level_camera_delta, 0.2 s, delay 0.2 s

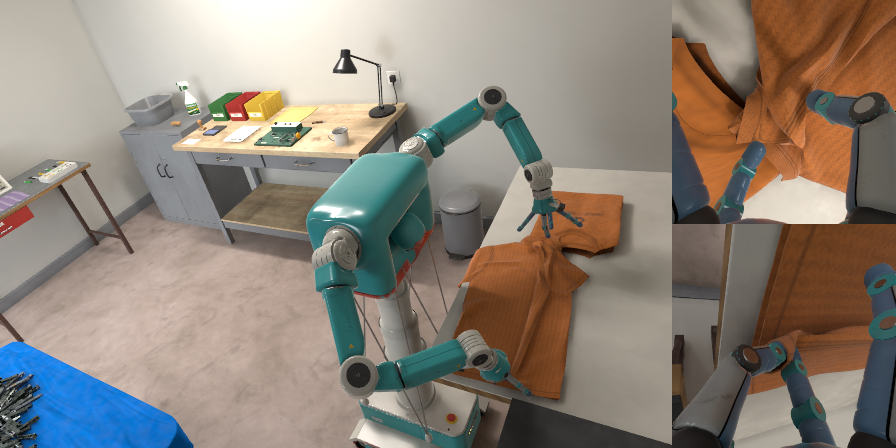R 198 1155 870, 40 88 24, 75 -47 46, 0, tips 0 -2 123, 75 0 122, 0 4 127, -75 0 122. L 486 1073 1354, 8 97 -24, -46 -18 -87, 48, tips 0 31 123, 96 0 108, 0 -31 123, -96 0 108. Base. Camera 2000, -13 54 83, 97 23 0

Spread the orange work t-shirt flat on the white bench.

R500500500t500530473i501500500m500451452r500500500 L508501479503470505500t500500500i500500500m500500500r500500500 B500500500
